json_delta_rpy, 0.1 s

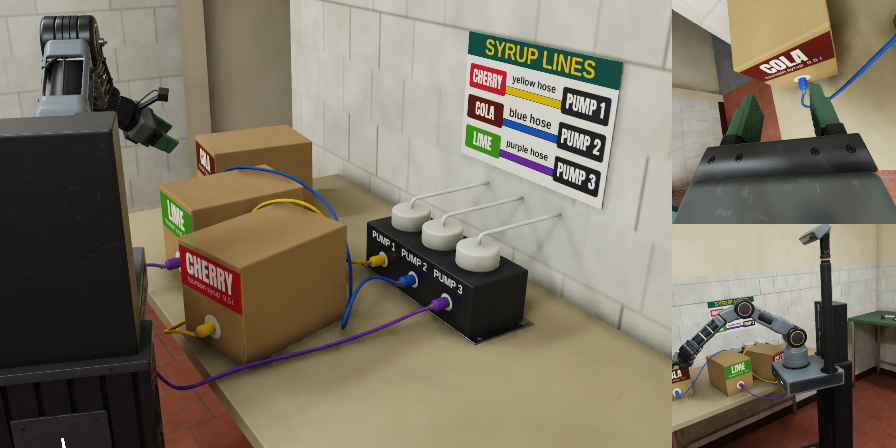R 679 -145 238, 39 -71 -59, -91 -21 -35, 57. Base. Camera -1118 -208 751, 90 -18 -39, -19 -98 0

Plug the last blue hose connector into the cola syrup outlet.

{"arm": {"position": {"x": -0.7, "y": 0.7, "z": 2.1}, "rotation": {"roll": 0.0, "pitch": -0.1, "yaw": 0.2}, "grip": 0.65}}
